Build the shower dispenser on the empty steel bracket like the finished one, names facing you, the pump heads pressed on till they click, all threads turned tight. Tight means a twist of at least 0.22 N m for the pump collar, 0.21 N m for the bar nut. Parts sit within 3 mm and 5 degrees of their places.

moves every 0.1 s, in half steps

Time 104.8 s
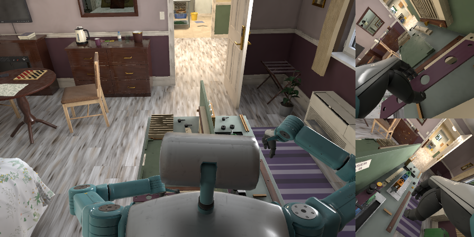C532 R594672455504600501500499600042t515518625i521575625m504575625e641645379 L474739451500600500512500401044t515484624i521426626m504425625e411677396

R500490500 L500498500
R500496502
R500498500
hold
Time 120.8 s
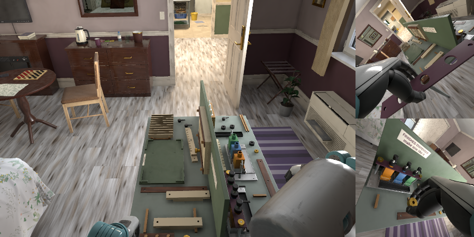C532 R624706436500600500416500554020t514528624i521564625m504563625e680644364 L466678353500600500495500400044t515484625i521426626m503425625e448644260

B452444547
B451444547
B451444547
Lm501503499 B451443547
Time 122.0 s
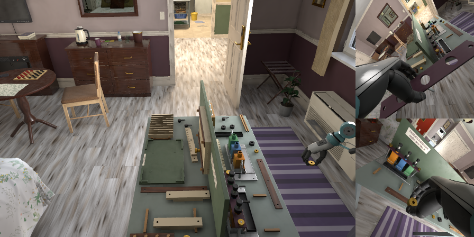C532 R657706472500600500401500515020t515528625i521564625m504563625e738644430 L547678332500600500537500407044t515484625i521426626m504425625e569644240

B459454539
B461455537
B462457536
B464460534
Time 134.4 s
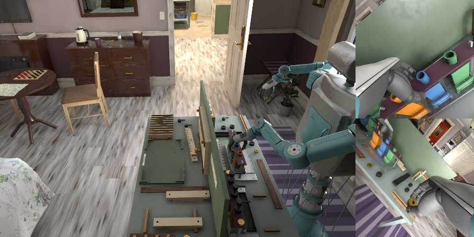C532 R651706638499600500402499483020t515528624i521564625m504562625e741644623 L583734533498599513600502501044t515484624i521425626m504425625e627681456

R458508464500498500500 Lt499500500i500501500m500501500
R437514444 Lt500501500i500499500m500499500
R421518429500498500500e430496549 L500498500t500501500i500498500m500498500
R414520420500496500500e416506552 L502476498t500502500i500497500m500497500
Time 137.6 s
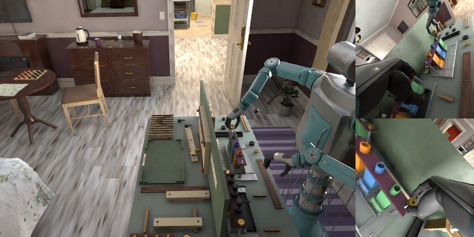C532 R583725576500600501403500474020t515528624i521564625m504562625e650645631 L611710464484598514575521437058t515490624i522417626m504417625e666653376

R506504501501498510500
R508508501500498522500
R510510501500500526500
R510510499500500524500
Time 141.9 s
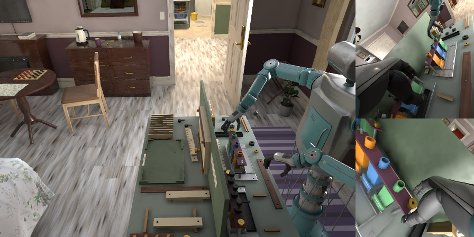C532 R582730576500600500406500467070t515504625i521589625m504589625e649647631 L611710464484598514575521437058t515490624i522417626m504417625e666653376

R497498488500486500500
R497500484500488500500
R497500484500488500500
R497500486500486500500
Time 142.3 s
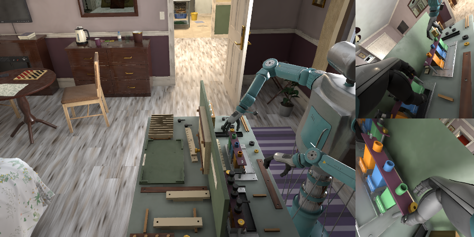C532 R582730573500600500409500459070t515504625i521589625m504589625e647646629 L611710464484598514575521437058t515490624i522417626m504417625e666652376

R491500487500486500500
R485500487500488500500
R476500484500490500500
R466500477
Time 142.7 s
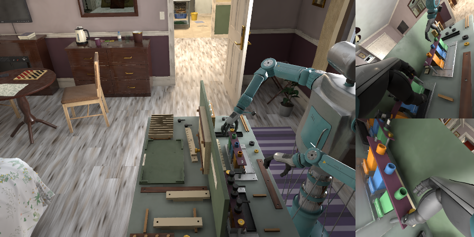C532 R578730569500600500413500451071t515503625i521589625m504589625e643644626 L611710464484598514575521437058t515490624i522417626m504417625e666652376

R460500480
R459498494t499503500
R463498513t497506500
R475500532t493506500e502500502
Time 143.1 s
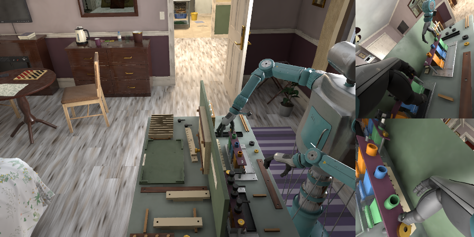C532 R570730568500600500413500451068t523507625i521589625m504589625e637643621 L611710463484598514575521438058t515490624i522417626m504417625e666652376

R494502541t490503500
R516504539t490498499
R531506527t492493499
R539506508t496490499
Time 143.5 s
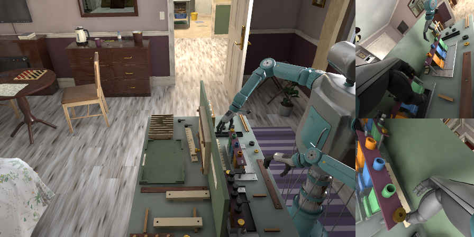C532 R573730574500600500413500451063t509511624i521589625m504589625e641643625 L611710464484598514575521437058t515490624i522417626m504417625e666652376

R537504489t501489500
R526502474t505491500
R507500465t508494501
R489500465t509499501
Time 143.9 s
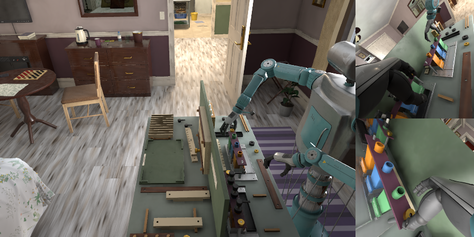C532 R577731570500600500413500450078t510496623i521589625m504589625e643645626 L611710464484598514575521437058t515490624i522417626m504417625e666652376

R473498472t509503501
R463498491t506508501
R465500511t501510501
R477500530t496510501
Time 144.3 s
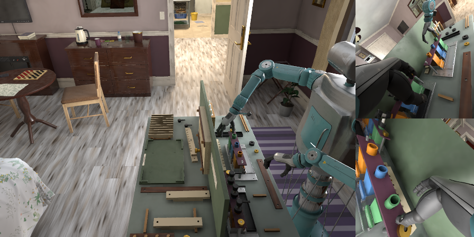C532 R571730568500600499413500451074t527500624i521589625m504589625e638645622 L611710463484598514575521438058t515490624i522417626m504417625e666652376

R494502541t493509501
R510504543t487504500e520490518
R527506532t485496500e524494522
R539508514t486489499e526504522
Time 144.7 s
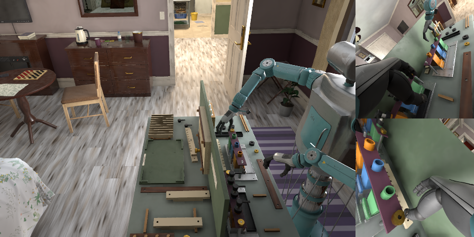C532 R572730574499600500413499451054t513520624i521589625m504589625e641644624 L610710464484598514575521437058t515490624i522417626m504417625e666652376

R542508494t492483499e520508516
R532506475t500481500
R513504463t506485500
R490500463t510492501
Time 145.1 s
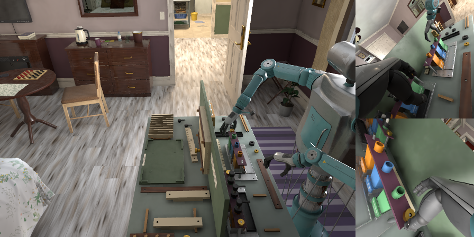C532 R577731570500600501413501450078t504496622i521589625m504589625e642645626 L611710464484598514575521437058t515490624i522417626m504417625e666653376

R475498472t512499501
R463498489t512505501
R463498510t505510501
R473500529t498511501
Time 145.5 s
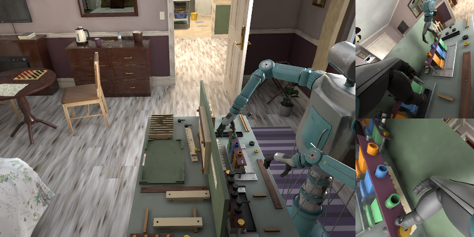C532 R571730568500600500413500451077t528497623i521589625m504589625e638645622 L611710463484598514575521438058t515490624i522417626m504417625e666653376

R490502539t494510501
R510502541t487508501
R523504536t483503501
R536506521t480493500e530510525
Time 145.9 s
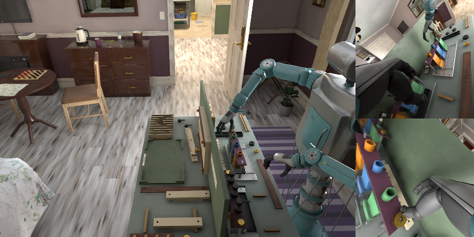C532 R572729573499600499413499451052t525523623i521589625m504589625e641644624 L610710463484598514575521438058t515490624i522417626m504417625e666653376

R540508502t480484500
R535512487t484476500
R518512478t488468500
R502512480t493463499
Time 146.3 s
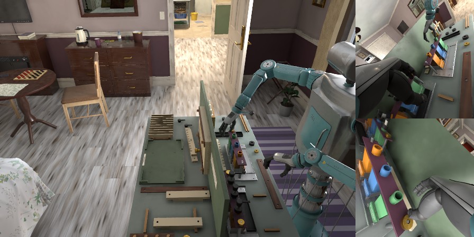C532 R575729569499600500413499450049t508525623i521589625m504589625e642647626 L611710464484598514575521437058t515490624i522417626m504417625e666653376

R489512489t498461498
R480512504t503463496
R482512522t506467495
R489510537t506473494
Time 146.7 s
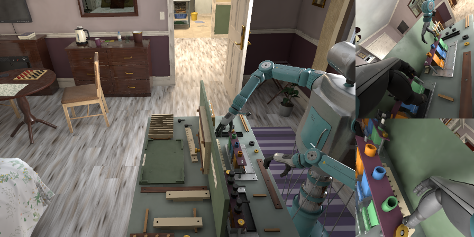C532 R569730567499600500413499450072t513503624i521589625m504589625e638646622 L611710463484598514575521438058t515490624i522417626m504417625e666653376

R504510546t503477494
R523510548t499481495
R532512541t495484496
Rt493483496
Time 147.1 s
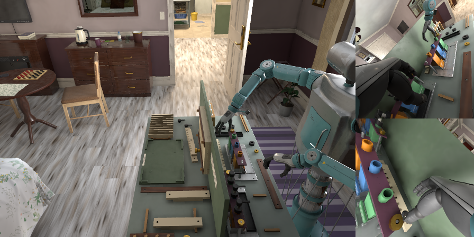C532 R570730574499600500413499451065t514509624i521589625m504589625e641646624 L610710463484598514575521437058t515490624i522417626m504417625e666653376

Rt494480496
Rt502491497
Rt501505501
Rt502510503
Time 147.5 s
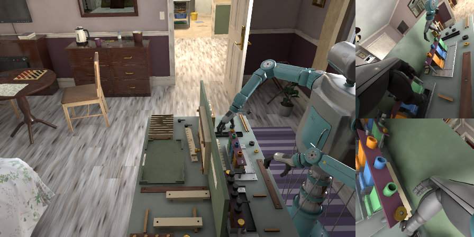C532 R572731575500600500413500451078t514496621i521589625m504589625e642646626 L611710464484598514575521437058t515490624i522417626m504417625e666653376

Rt501510503
Rt502510502
R498500498t502507502
Rt502507501
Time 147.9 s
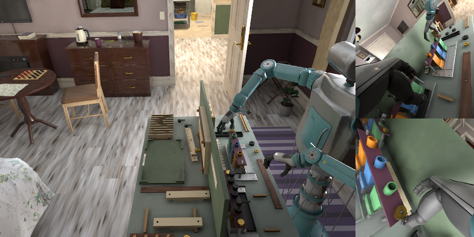C532 R572731575500600500413500451073t513502624i521589625m504589625e642646626 L611710464484598514575521437058t515490624i522417626m504417625e666653376

Rt503506501
Rt503507501
R502500496t504507501
R513500493
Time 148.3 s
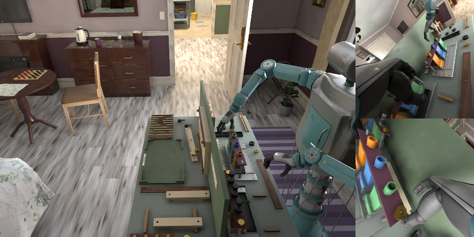C532 R573731575500600500413500450071t513504624i521589625m504589625e642646626 L611710464484598514575521437058t515490624i522417626m504417625e666653376

R525500488
R526502476t506504501
R517502462t510502501
R498500458t512504501
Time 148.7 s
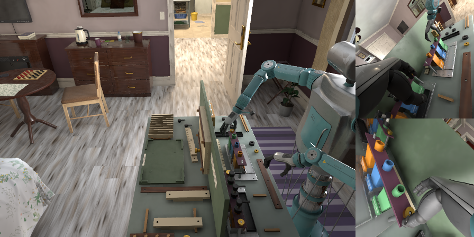C532 R577731572500600501413501450074t510501624i521589625m504589625e644647627 L611710464484598514575521437058t515490624i522417626m504417625e666653376

R479498464t511509501e474498478
R464498485t505510500
R462500505t500506500
R474500520t496499500
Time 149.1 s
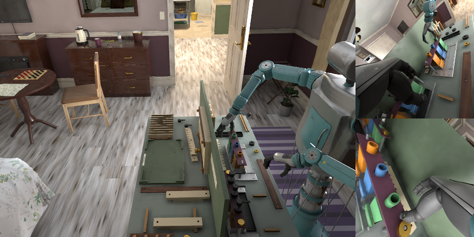C532 R570731568500600500413500451064t522510625i521589625m504589625e639647622 L611710464484598514575521438058t515490624i522417626m504417625e666653376

R489500529t494496500
R505502536t492493499
R523504532t493491499
R536504517t495488499
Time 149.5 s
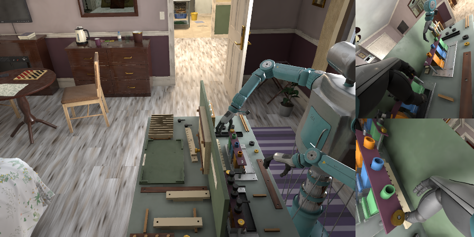C532 R571731574500600500413500451063t511511624i521589625m504589625e641646624 L611710464484598514575521437058t515490624i522417626m504417625e666653376

R540504498t499486499
R532502479t503489499
R521502464t506494500
R513500463t506499500
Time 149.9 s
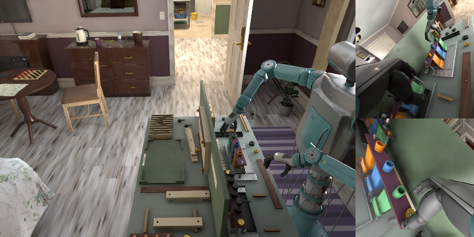C532 R577731571500600500413500451077t511497623i521589625m504589625e644647626 L611710464484598514575521437058t515490624i522417626m504417625e666653376

R513500471t506502501
R514500519t502505501
R506500560t500506501e526484522
R473500555e500480502
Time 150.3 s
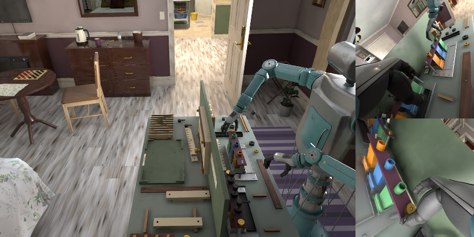C532 R579731575500600500413500451072t516502624i521589625m504589625e646647628 L611710464484598514575521437058t515490624i522417626m504417625e666653376

R446500521e472486479
R465500495e472494479
R504500484
R526500479
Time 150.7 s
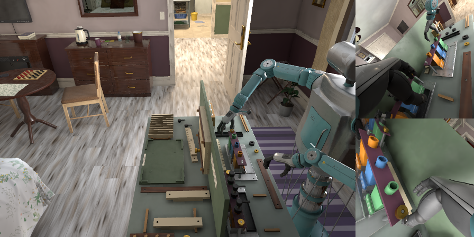C532 R574731575500600500413500450071t511503624i521589625m504589625e642645626 L611710464484598514575521437058t515490624i522417626m504417625e666653376

R526500478
R515498470t505502500
R509498465t507503500
R509498465t507506501
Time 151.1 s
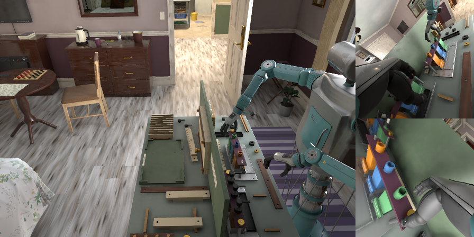C532 R578731569500600500413500450074t515501624i521589625m504589625e643647626 L611710464484598514575521437058t515490624i522417626m504417625e666653376

R510498477t505507501
R512502521t501504500
R506500562t498500500
R473500557
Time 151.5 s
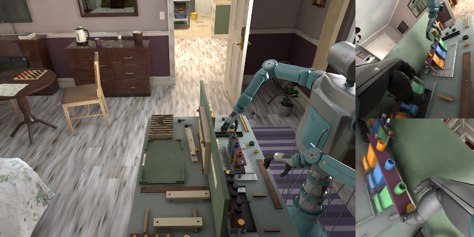C532 R579731575500600500413500451069t517506624i521589625m504589625e646647628 L611710464484598514575521437058t515490624i522417626m504417625e666653376

R448500523t498498500
R465500493e474492480
R503498484e496498496
R524498480e507504505
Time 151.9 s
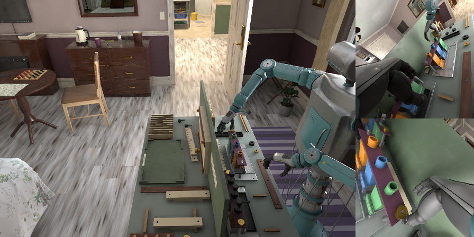C532 R574731575500600500413500450070t511504624i521589625m504589625e642645626 L611710464484598514575521437058t515490624i522417626m504417625e666653376

R526500478e507504505
R517500470t506501500
R509498465t507503501
R509498465t507505501
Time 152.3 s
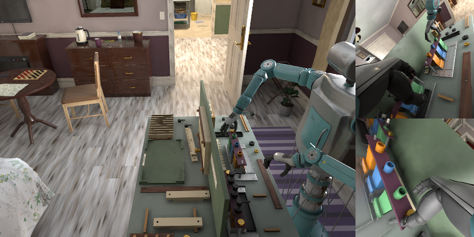C532 R578731569500600500413500450074t515500624i521589625m504589625e643646626 L611710464484598514575521437058t515490624i522417626m504417625e666653376

R510498477t505507501
R512500521t501504500
R506502562t498500500
R473502555
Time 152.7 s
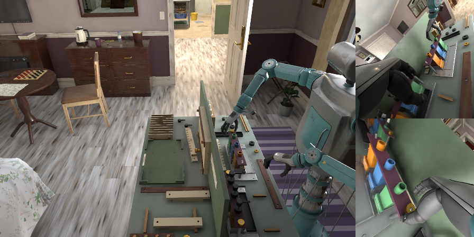C532 R579731575500600500413500451069t517505624i521589625m504589625e646646628 L611710464484598514575521437058t515490624i522417626m504417625e666653376

R448500523
R465498493e483504486
R504500484
R526500481
